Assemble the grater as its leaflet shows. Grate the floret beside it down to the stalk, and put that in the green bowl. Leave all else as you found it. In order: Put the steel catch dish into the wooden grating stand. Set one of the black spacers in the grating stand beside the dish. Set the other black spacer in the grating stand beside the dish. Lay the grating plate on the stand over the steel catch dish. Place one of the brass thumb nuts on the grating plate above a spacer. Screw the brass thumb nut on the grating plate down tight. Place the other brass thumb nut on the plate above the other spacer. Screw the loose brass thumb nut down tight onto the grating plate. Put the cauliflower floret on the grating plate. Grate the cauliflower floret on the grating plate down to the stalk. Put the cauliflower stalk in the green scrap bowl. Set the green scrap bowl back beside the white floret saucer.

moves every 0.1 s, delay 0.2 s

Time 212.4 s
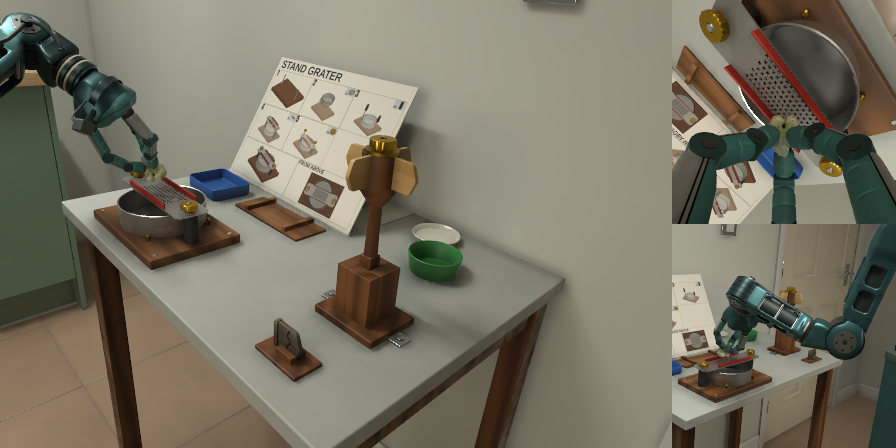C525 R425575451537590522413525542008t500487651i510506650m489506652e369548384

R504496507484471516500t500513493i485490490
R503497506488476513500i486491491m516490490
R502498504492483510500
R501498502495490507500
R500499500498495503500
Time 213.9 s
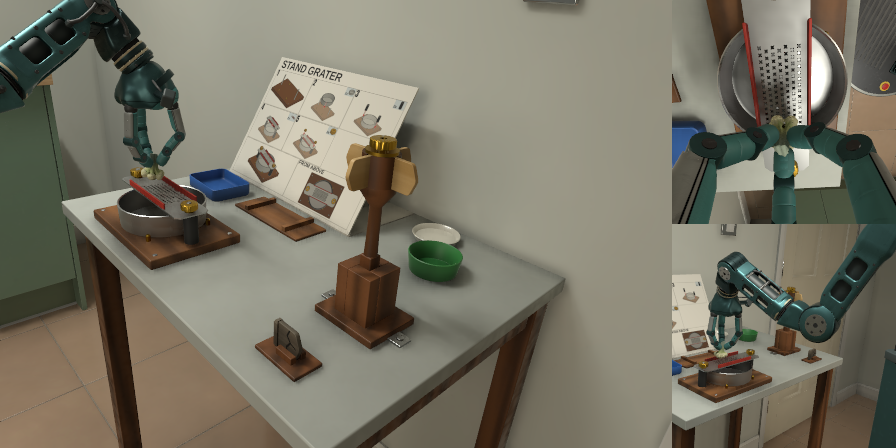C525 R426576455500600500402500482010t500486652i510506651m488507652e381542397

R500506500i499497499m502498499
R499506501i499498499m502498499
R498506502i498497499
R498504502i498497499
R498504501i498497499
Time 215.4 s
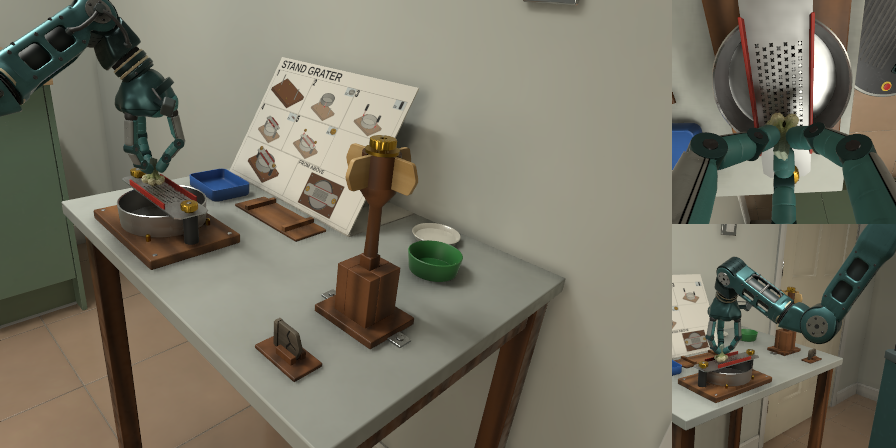C525 R426578455500600500402500482007t500487651i509505650m489506651e380543397

Ri486490491m515491491
R500502500t500512494i487490491m515491491
R500504500i487490491m514491491
R500505500t500511494i487490491
R500504500i487490491m514491491
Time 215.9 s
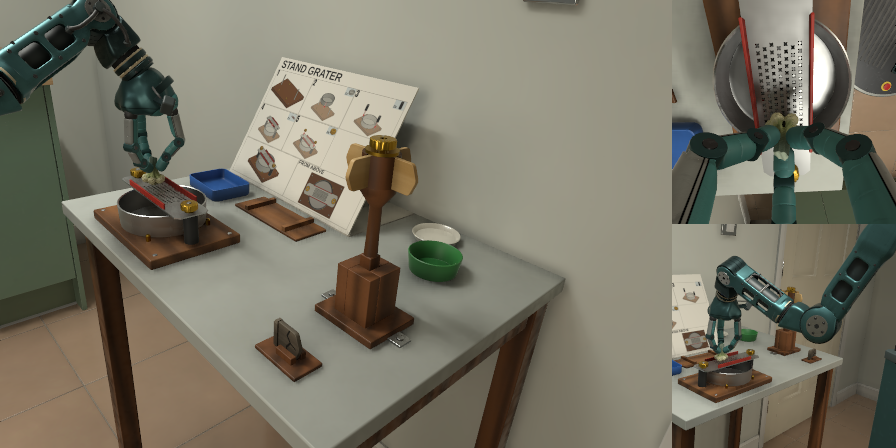C525 R426578455500600500402500482008t500487651i509505650m489506652e380542397

Ri488490491
Rt500512494i486489491m515491491
Rt500514492i484488488m518489488
Rt500516491i481487486m520488486
R501502499t500517490i481486485m521487485
R505502494i480486485m521487485
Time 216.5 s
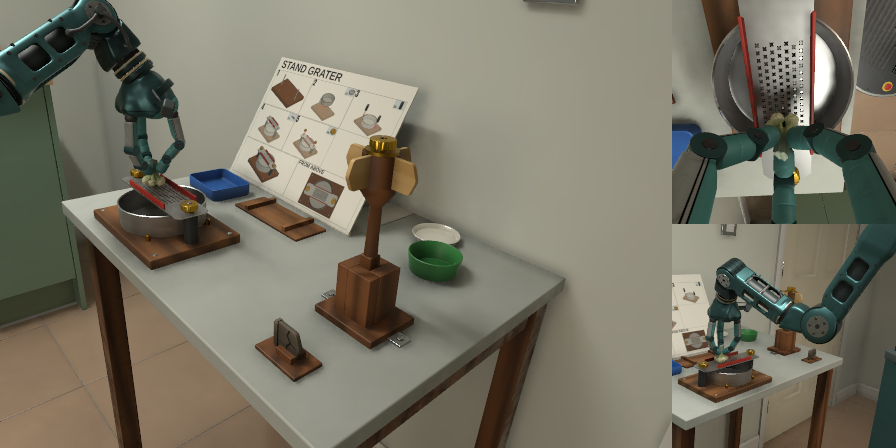C525 R426579455500600500402500482008t500487651i509505650m489506651e380543397

R510501488t500518490i480486485m522487485
R518501480i480485484m522486484
R523501476499501500500t500519489i479485483
R521500478t500513493i486488490m516490490
R515501484t500512493i487489490m515491491
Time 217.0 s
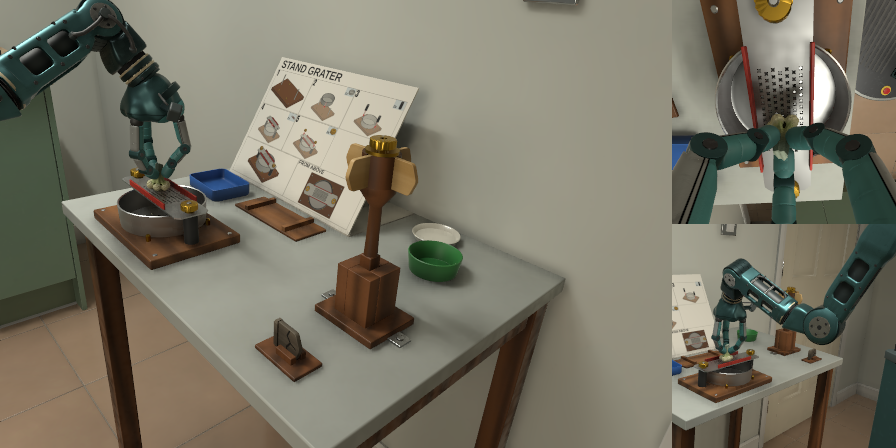C525 R431579450500600500402500482007t500487651i509505650m489506651e381543394

R503501496i487489490m515491491
R492501507t500515492i484487488m518489489
R482501519t500514493i485488489m517489489
R478501524t500517491i481486486m521487485
R479501523t500516492i483487488m520488487
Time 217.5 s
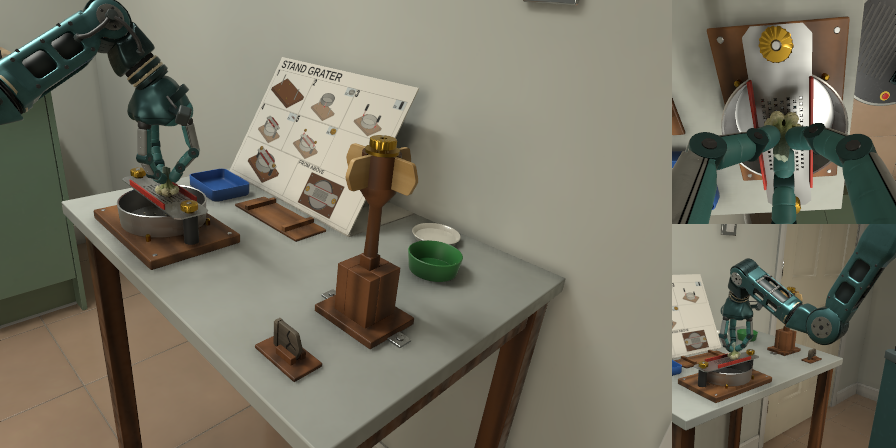C525 R434579447500600500401500483007t500487651i509505650m489506652e382544392

R484501517t500513493i486488490m517489488
R496500504i486489490m516489489
R507500492i486488490m517489489
R517500481t500512493i487489491m515490490
R522501476t500514492i485488489m517489489
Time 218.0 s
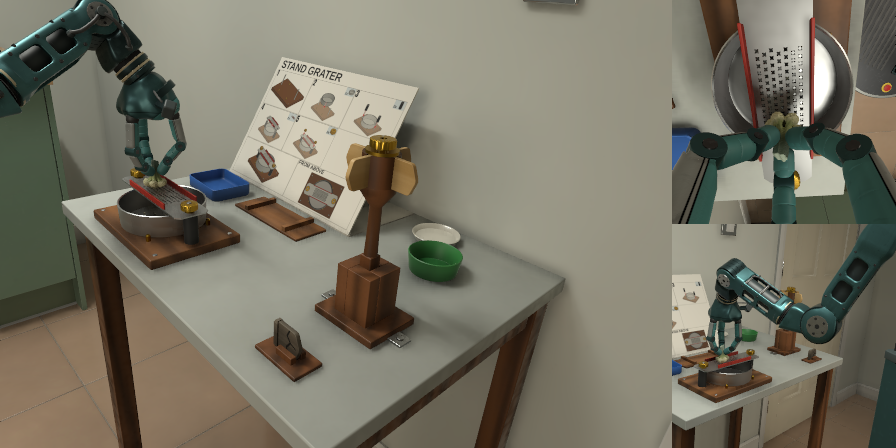C525 R428579454500600500401500483007t500487651i509505650m489506652e381543396

R521501477t500513493i486488490m516490490
R516501485t500516492i484487488m518488488
R504500496t500514493i486488490m516489490
R493500508i486488490m516489490
R482500518t500512493i488489491m515490491
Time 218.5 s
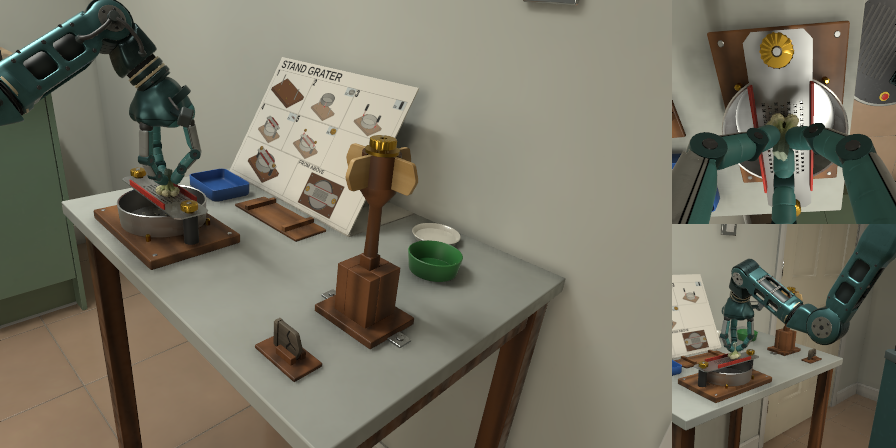C525 R436579445500600500401500483007t500487651i509505650m489506651e383544392

R478500523i488489492m514490491
R479501522t500513493i487488491m517489489
R485501516i488489491m515489489
R496500504i487489491m516489489
R508500492t500512494i489489492m514490491
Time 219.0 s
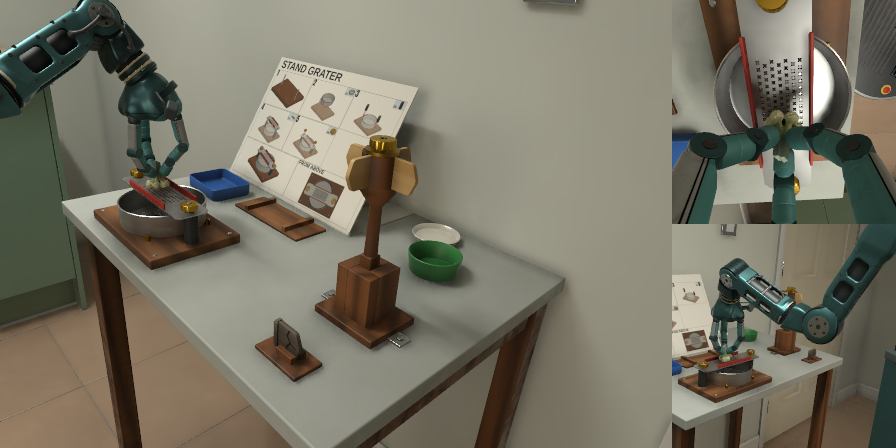C525 R427579454500600500401500483008t500487651i509505650m489506652e381543395

R518500482i488489492m514490491
R522500477i489489492m514490491
R521500478t500513493i487488491m515489490
R515500485t500512494i489489492m514490491
R503500497i489489492m513490491
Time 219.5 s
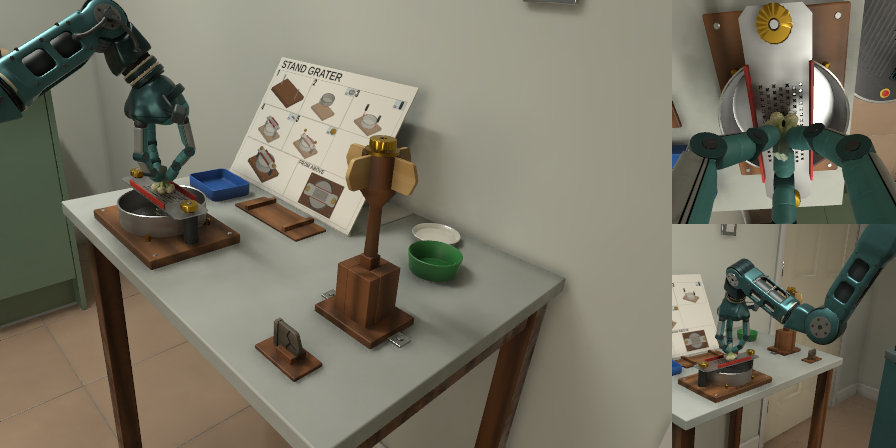C525 R434579447500600500401500483008t500487651i509505650m489506652e382544392

R492500508i489489492m513490491
R482500518i489489492m513490491
R478500523i490489492m513490491
R479501522t500513493i489489491m514489490
R485500516i489489491m515489490
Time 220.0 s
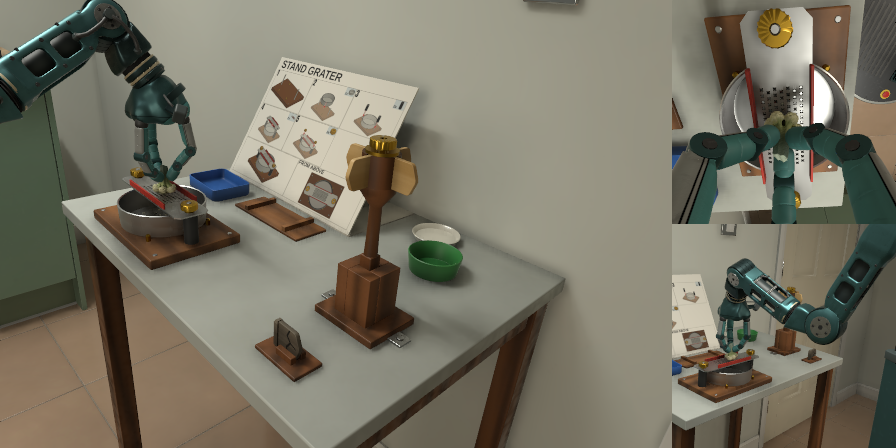C525 R431579450500600500401500483008t500487651i509505650m489506652e382543393

R497500503t500512493i490489492m514490491
R508500492i489489493m514490491
R518500481t500513493i489489492m514489490
R522500477i488488491m515489489
R520500479i488488491m516488489
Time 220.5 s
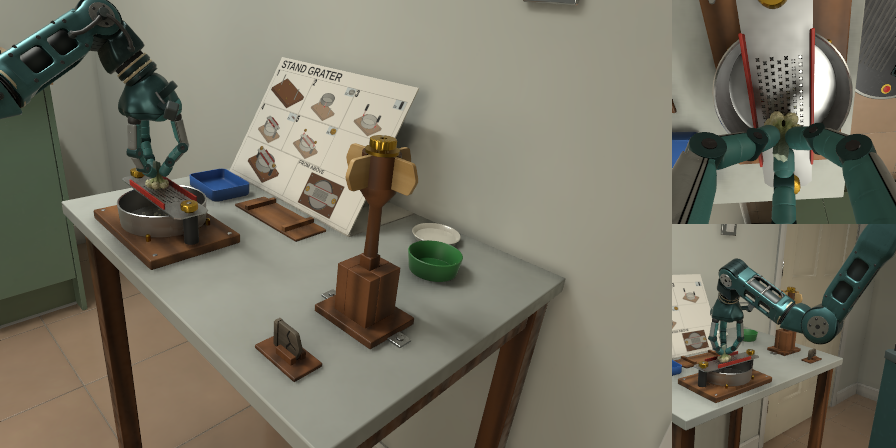C525 R430579451500600500401500483008t500487651i509505650m489506652e381543395

R514500485i488488491m515488490
R503500496i488488491m515488490
R492500508t500514493i487488491m515488490
R482500519i488488491m515488490
R478500523i488488491m515488490
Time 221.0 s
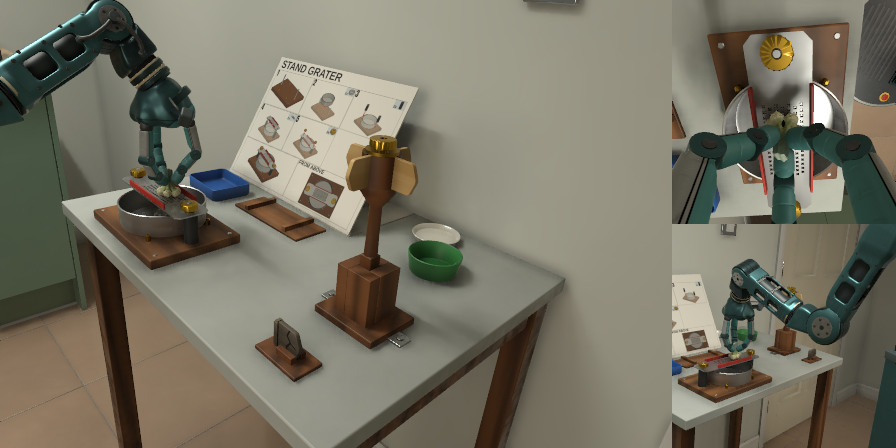C525 R434579446500600500401500483008t500487651i509505650m489506652e382544392

R480500522i488488491m515488490
R486499515t500513493i488488491m514489490
R497500503i489488491m514489490
R508500491i489488492m514489491
R518500481i489489492m514489491
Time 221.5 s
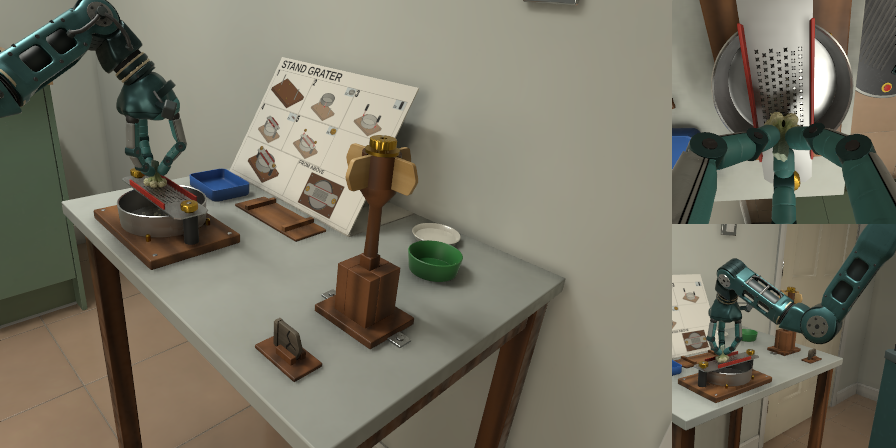C525 R427579455500600500401500483008t500487651i509505650m489506652e380543396

R522500476i489489492m514489491
R520501478t500515492i487487490m516487489
R514500485t500513493i489489492m513489491
R503500497i489489492m513489491
R492500508i489489492m513489491
